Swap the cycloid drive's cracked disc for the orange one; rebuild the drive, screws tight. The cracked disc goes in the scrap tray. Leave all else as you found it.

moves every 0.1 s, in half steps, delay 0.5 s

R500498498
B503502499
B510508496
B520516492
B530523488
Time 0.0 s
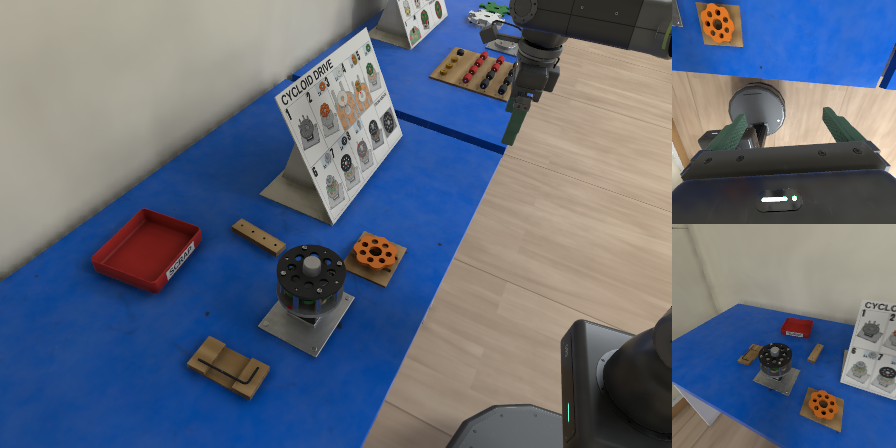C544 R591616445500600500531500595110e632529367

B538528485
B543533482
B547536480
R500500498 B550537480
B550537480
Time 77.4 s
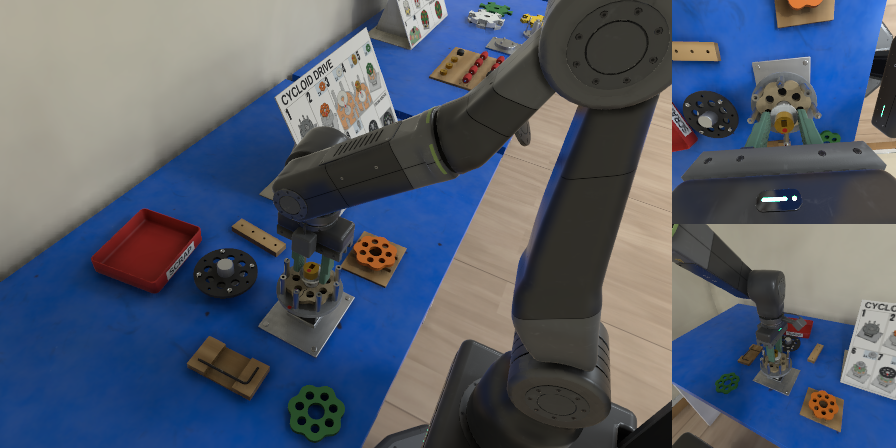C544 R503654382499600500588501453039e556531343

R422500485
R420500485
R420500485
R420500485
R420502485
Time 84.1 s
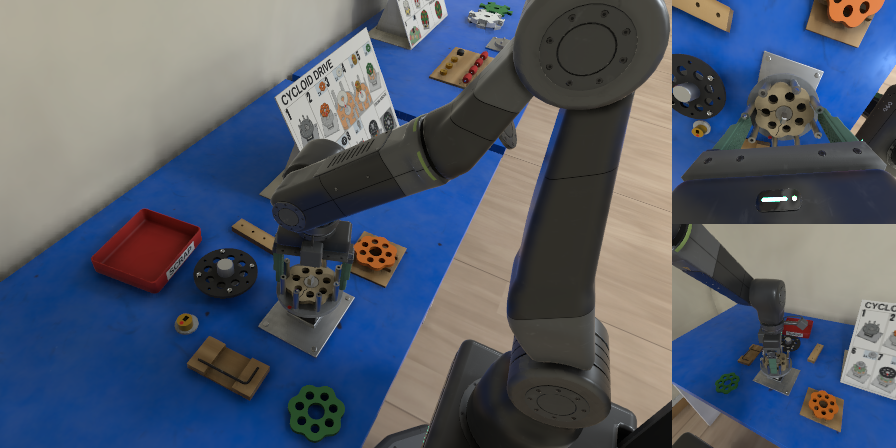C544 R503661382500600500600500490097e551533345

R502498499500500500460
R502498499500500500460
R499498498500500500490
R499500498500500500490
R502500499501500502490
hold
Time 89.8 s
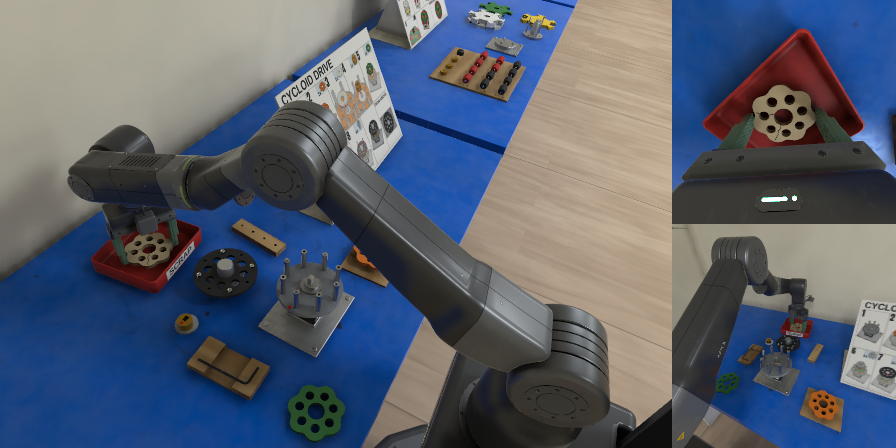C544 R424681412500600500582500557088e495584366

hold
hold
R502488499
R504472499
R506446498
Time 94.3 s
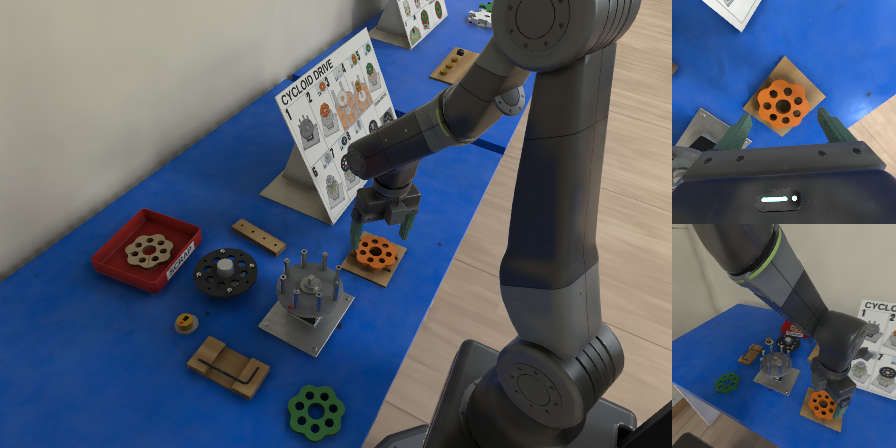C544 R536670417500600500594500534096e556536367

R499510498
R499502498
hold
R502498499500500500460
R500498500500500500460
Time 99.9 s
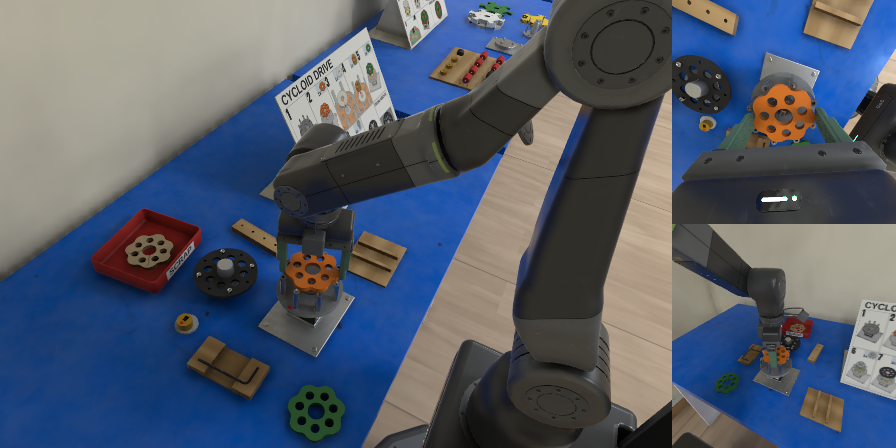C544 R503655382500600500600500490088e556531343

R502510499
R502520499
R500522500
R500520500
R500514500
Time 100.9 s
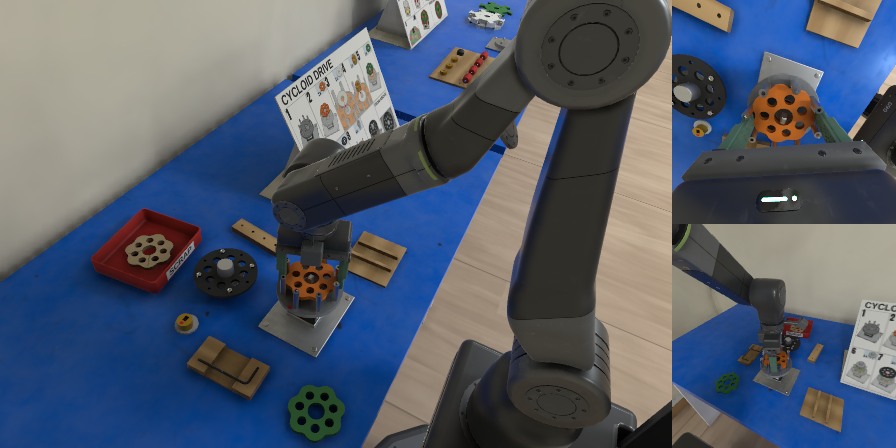C544 R503661382500600500600500490088e552532345

R503500501
R501500502
hold
R500502500
R500506500
R501508497
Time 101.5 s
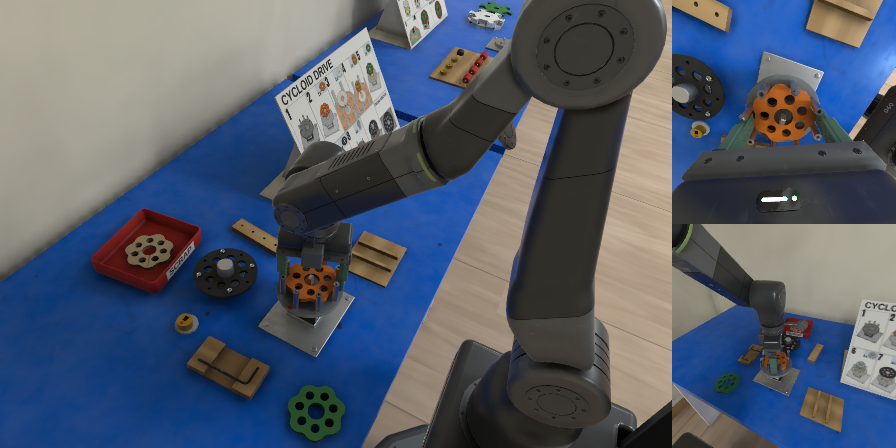C544 R503662382500600500600500490088e551533345

R502506499
R502502499
hold
hold
R502500499500500500510
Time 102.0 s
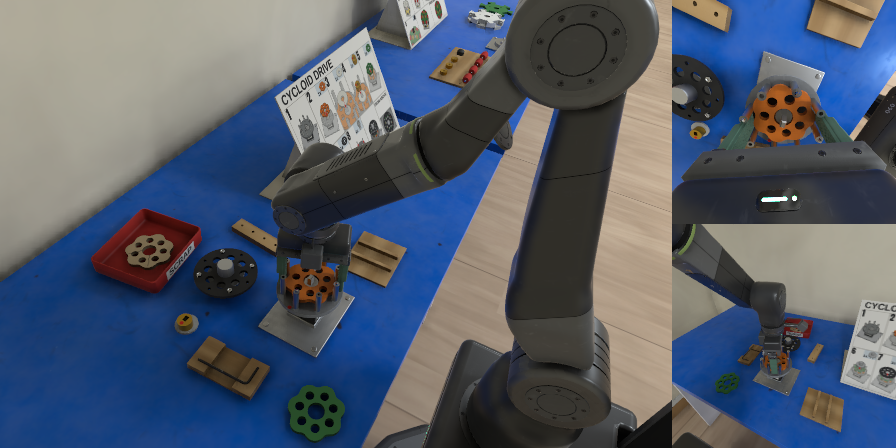C544 R503663382500600500600500490088e550533346

hold
hold
hold
hold
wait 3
R500482500
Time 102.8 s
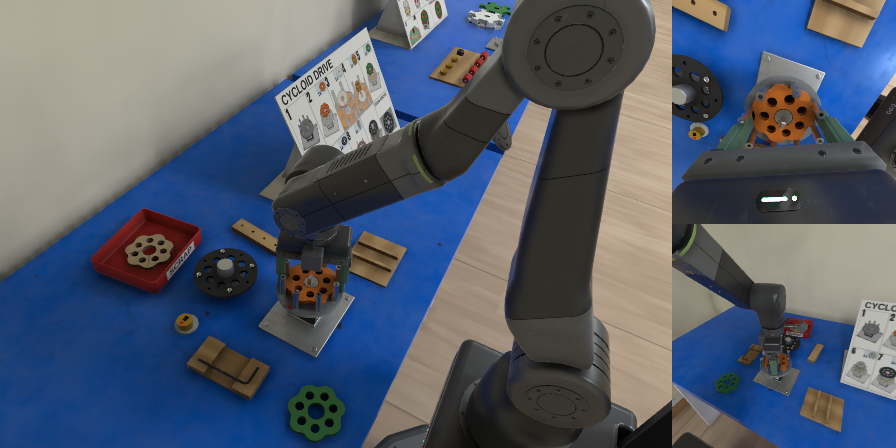C544 R503663382500600500600500490098e550533346

R500462500
R502444499
R499436498500502500460
R486442496500504500460
R470454492500506500460
R442476489500512500460
R416494486500518500477
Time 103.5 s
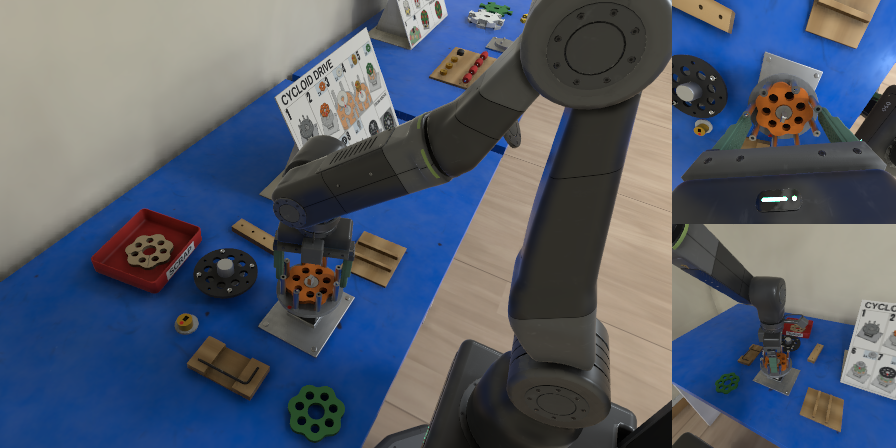C544 R503658382500600500600500490098e553532345

R400502483500520500500
R395502480500522500500
R395502480500522500500
R393504481499522503500
R398512482499522503500
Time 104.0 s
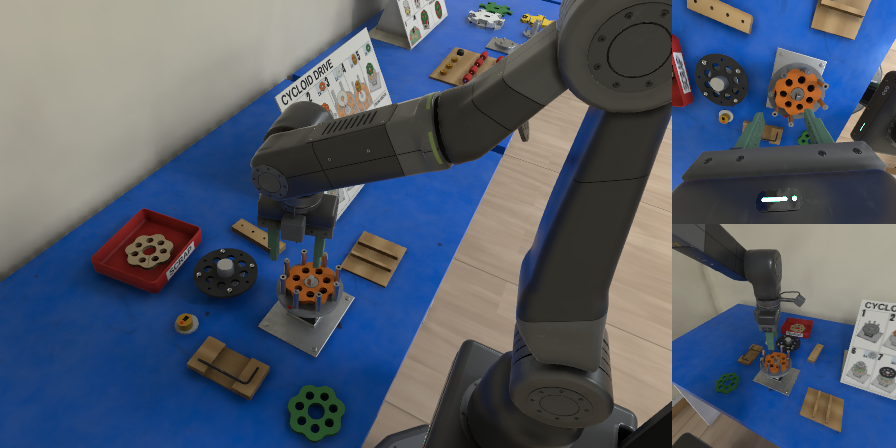C544 R493646380500600500599500483058e557530341

R409528482501520502500
R431556488501514502500
R456580493501510502500
R480590496
R497586499
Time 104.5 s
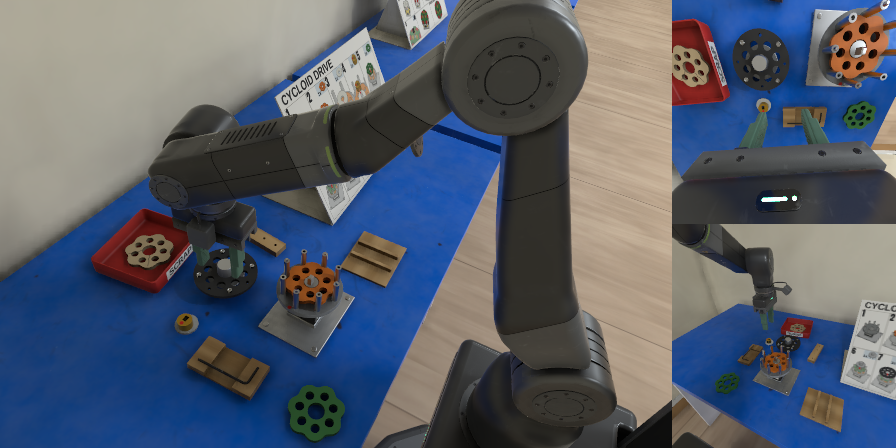C544 R464647375500600500593500462049e537538343

R504564501
R503538501
R503516501
hold
hold
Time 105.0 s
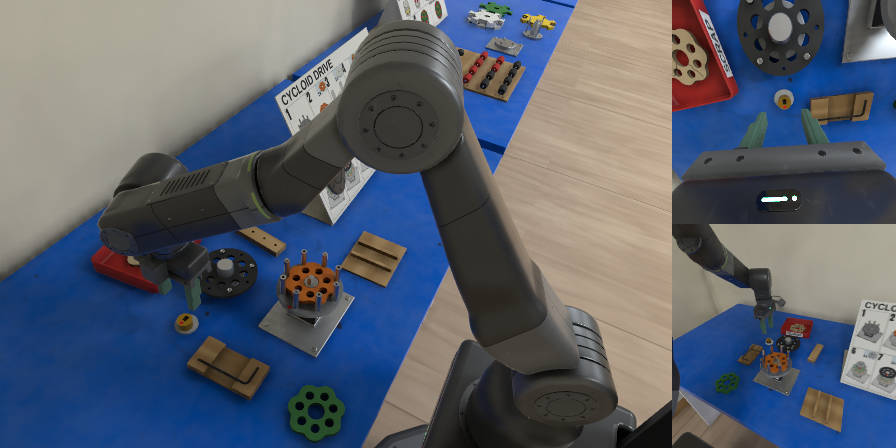C544 R450666372500600500588500453049e518550343

hold
hold
hold
hold
R502508499
R502520499500502500500
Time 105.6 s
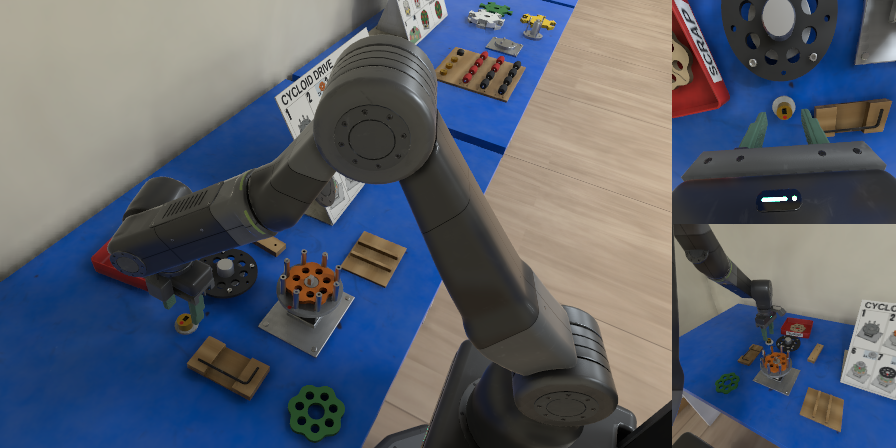C544 R450674372500600500588500453049e514554344

R502530499
R502534499
R503530501
R503518501
R502508499
R502502499
hold
R503498501500500500460
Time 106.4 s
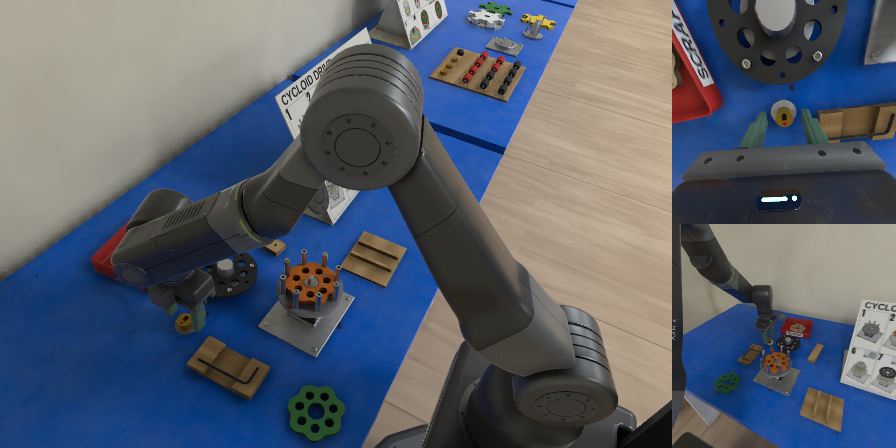C544 R450680372500600500588500452049e510557345

R502498499500500500460
R502498499500500500460
hold
R502498499498500501460
hold
hold
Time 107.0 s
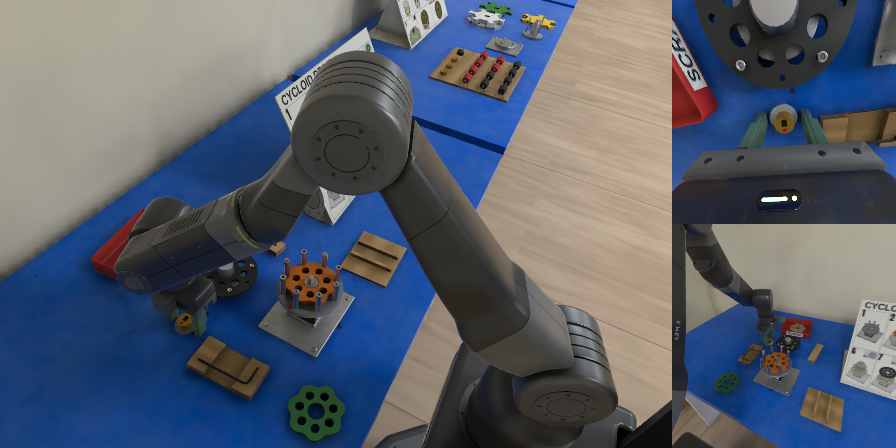C544 R450683372500600500588500452049e509558345

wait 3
R503492501
R503482501
R502468499
R502454499
R500436500
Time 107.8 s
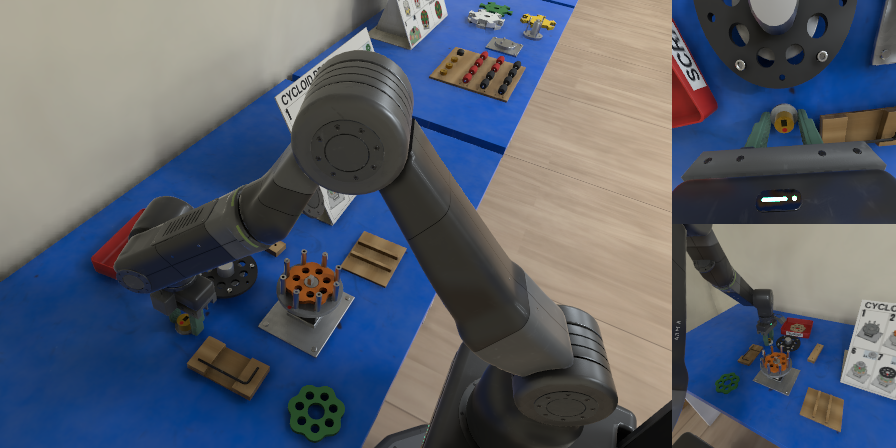C544 R450683372500600500588500452039e509558345

R503426501
R504420501
R506420500
R513424502
R526432504
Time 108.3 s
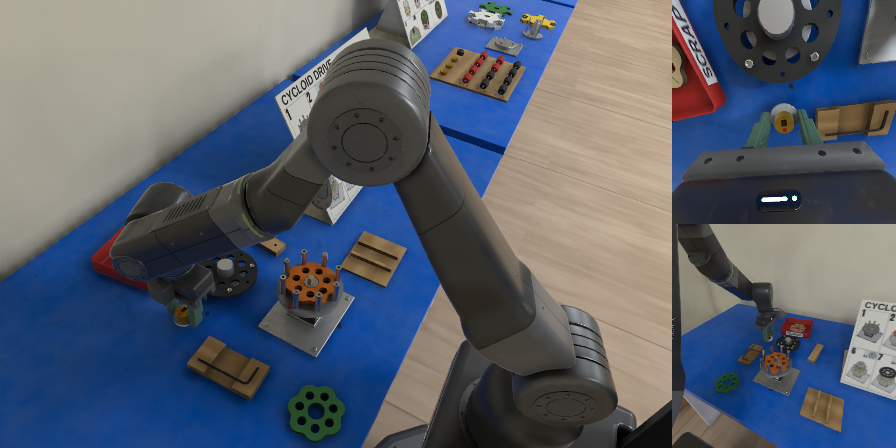C544 R450675372500600500588500452039e512555345

R546446507
R562462510
R571478513
R578490513
R579496513
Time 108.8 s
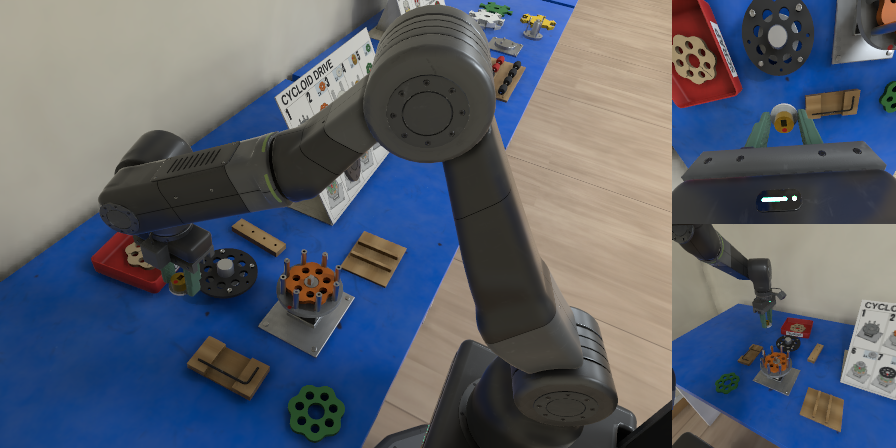C544 R452654373500600500588500452039e523546343

R579498513
R579500513
R581500512
R581498512
R577498512
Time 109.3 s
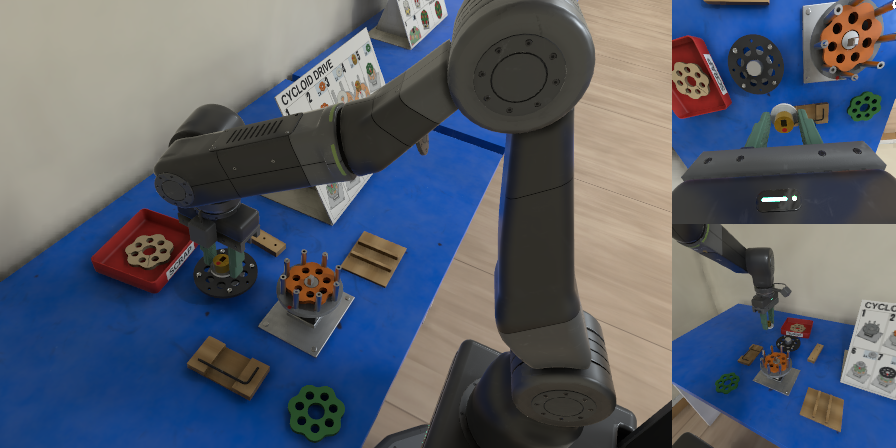C544 R470647376500600500588500452039e538537343

R566504511
R554512511
R535524506
R521534502
R509530501500498500500
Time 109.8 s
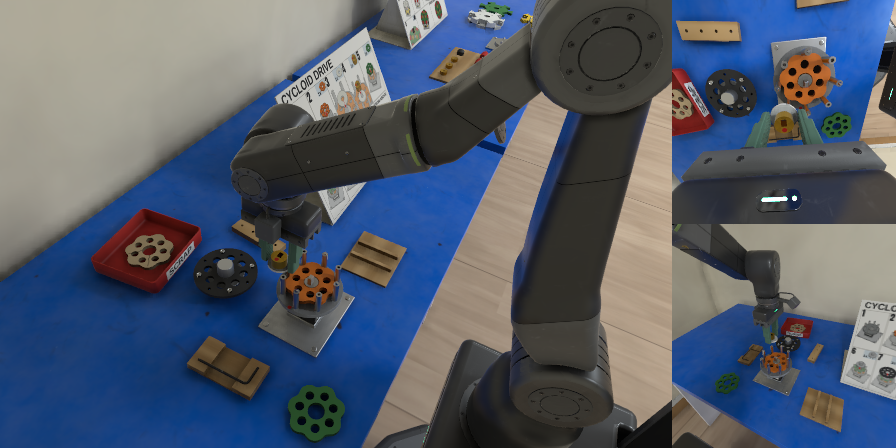C544 R492647380499600500588500452039e553532342

R503518501
R502508499
hold
hold
R502502499500502500500
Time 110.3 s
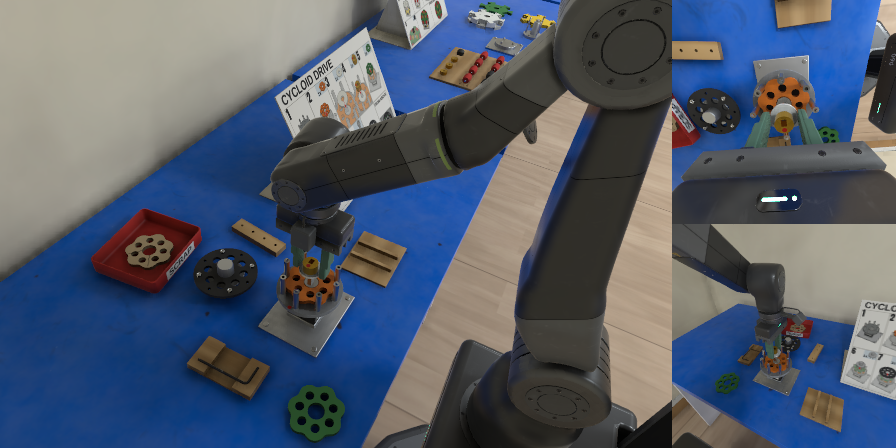C544 R502653382500600500588500453039e557530343

R502504499
R502506499
R500504500
R500504500
hold
R501500497
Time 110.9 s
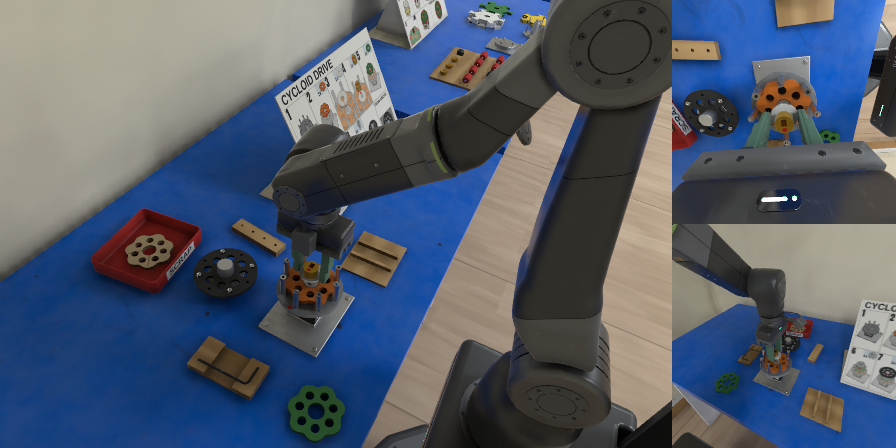C544 R503655382500600499588500453039e556531343

R501500497
hold
R502502499500502500500
R503502501
hold
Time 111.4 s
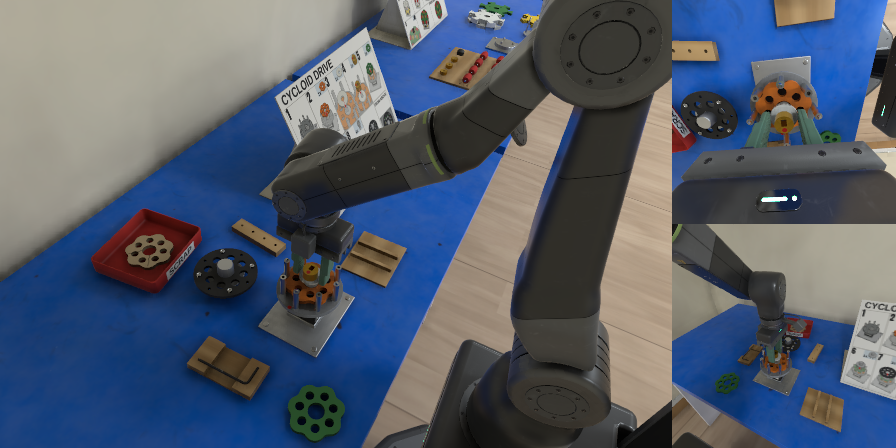C544 R503657382500600499588500452039e554531344

R500500500
R498500501
R499500498
R501502497
R501508497
